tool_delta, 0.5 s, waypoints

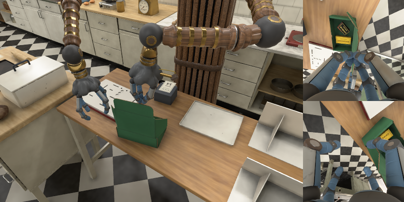R -291 674 742, 20 96 -19, 87 -27 -42, 102, tips 0 -61 179, 61 0 179, 0 61 179, -61 0 179. L -54 557 676, -15 99 3, 50 11 -86, 2, tips 0 10 180, 11 -1 181, 0 -11 181, -12 0 180. Base. Camera 863, -2 65 76, 100 3 0

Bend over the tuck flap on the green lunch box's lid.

R501500499500500500501t500500500i500500500m500500500r500500500 L477485505497508513498t500495496i491499495m499508496r507500496 B500500500
